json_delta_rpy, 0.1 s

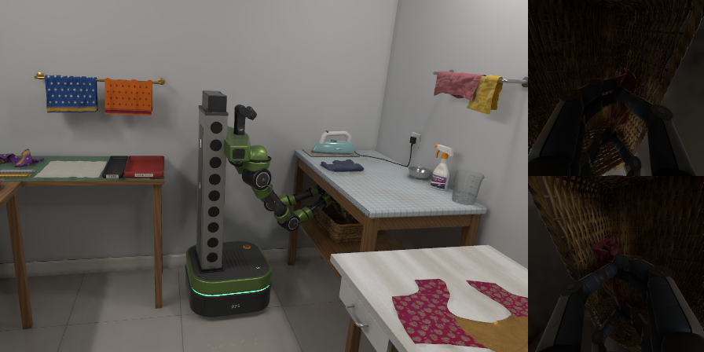R 784 -38 492, 44 7 -90, -90 2 -44, 0, tips 0 -6 143, 12 6 145, -12 7 146. L 785 70 491, 44 -7 -90, 90 0 44, 0, tips 0 6 143, 12 -7 145, -12 -7 145. Base. Camera -488 -2148 1478, 29 91 -30, 96 -28 6

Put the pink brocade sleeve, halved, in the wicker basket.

{"right": {"position": {"x": -4.7, "y": -0.1, "z": -4.6}, "rotation": {"roll": -0.1, "pitch": 1.4, "yaw": 0.0}}, "left": {"position": {"x": -3.8, "y": -0.1, "z": -4.4}, "rotation": {"roll": -0.1, "pitch": 1.4, "yaw": 0.0}}}
